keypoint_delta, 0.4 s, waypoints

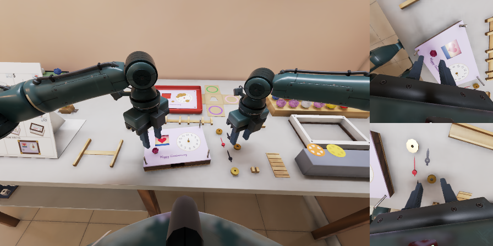R 185 409 349, 1 100 0, 91 -1 41, 42. L -96 356 300, -3 100 -4, 59 5 81, 36. Base. Head 0 44. Camera 457, 0 69 72, 100 0 0

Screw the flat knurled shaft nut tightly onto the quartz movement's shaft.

R500512499500500502500500502 L500500500499499500499500500 B500500500
